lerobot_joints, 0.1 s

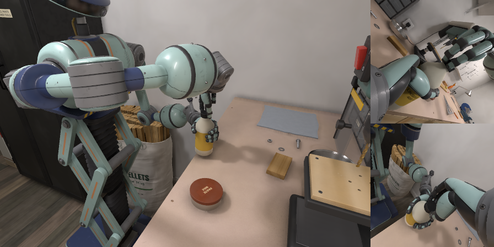R joints 105 16 -100 86 -43 61 120, 470 77 183, 0 4 -100, -47 88 3, 22, tips 4 26 123, 24 64 125, 6 64 125, -10 43 56. L joints -4 14 -9 122 77 -37 39, 471 48 117, 8 -99 9, -100 -8 -1, 35, tips 15 -21 123, 21 -76 124, 4 -67 124, -13 -70 120. Torso joints 481. Camera 694 -588 529, -36 79 -49, 91 42 0
{"right_j1.pos": 105.1, "right_j2.pos": 16.0, "right_j3.pos": -100.1, "right_j4.pos": 86.0, "right_j5.pos": -43.4, "right_j6.pos": 61.1, "right_j7.pos": 119.9, "right_grip.pos": 23, "right_thumb_x.pos": 4.5, "right_thumb_y.pos": 26.4, "right_thumb_z.pos": 123.1, "right_index_x.pos": 24.5, "right_index_y.pos": 63.6, "right_index_z.pos": 125.2, "right_middle_x.pos": 5.6, "right_middle_y.pos": 63.6, "right_middle_z.pos": 124.8, "right_ring_x.pos": -10.1, "right_ring_y.pos": 42.7, "right_ring_z.pos": 56.2, "left_j1.pos": -3.5, "left_j2.pos": 14.0, "left_j3.pos": -8.7, "left_j4.pos": 121.8, "left_j5.pos": 77.0, "left_j6.pos": -36.6, "left_j7.pos": 38.5, "left_grip.pos": 37, "left_thumb_x.pos": 15.2, "left_thumb_y.pos": -21.2, "left_thumb_z.pos": 122.9, "left_index_x.pos": 20.7, "left_index_y.pos": -76.0, "left_index_z.pos": 123.9, "left_middle_x.pos": 3.7, "left_middle_y.pos": -67.1, "left_middle_z.pos": 123.7, "left_ring_x.pos": -12.5, "left_ring_y.pos": -69.5, "left_ring_z.pos": 120.3, "t1.pos": 481.3}

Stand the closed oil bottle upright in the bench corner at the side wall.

{"right_j1.pos": 105.1, "right_j2.pos": 16.5, "right_j3.pos": -100.2, "right_j4.pos": 86.5, "right_j5.pos": -43.5, "right_j6.pos": 60.1, "right_j7.pos": 120.8, "right_grip.pos": 8, "right_thumb_x.pos": 22.8, "right_thumb_y.pos": 56.8, "right_thumb_z.pos": 112.2, "right_index_x.pos": 21.5, "right_index_y.pos": 47.6, "right_index_z.pos": 119.2, "right_middle_x.pos": 5.6, "right_middle_y.pos": 49.6, "right_middle_z.pos": 117.8, "right_ring_x.pos": -10.1, "right_ring_y.pos": 43.0, "right_ring_z.pos": 55.7, "left_j1.pos": -3.7, "left_j2.pos": 13.9, "left_j3.pos": -8.8, "left_j4.pos": 122.1, "left_j5.pos": 75.9, "left_j6.pos": -36.5, "left_j7.pos": 39.2, "left_grip.pos": 21, "left_thumb_x.pos": 18.1, "left_thumb_y.pos": -45.2, "left_thumb_z.pos": 117.8, "left_index_x.pos": 20.4, "left_index_y.pos": -58.4, "left_index_z.pos": 121.9, "left_middle_x.pos": 3.7, "left_middle_y.pos": -66.9, "left_middle_z.pos": 123.6, "left_ring_x.pos": -12.4, "left_ring_y.pos": -66.9, "left_ring_z.pos": 119.9, "t1.pos": 481.3}
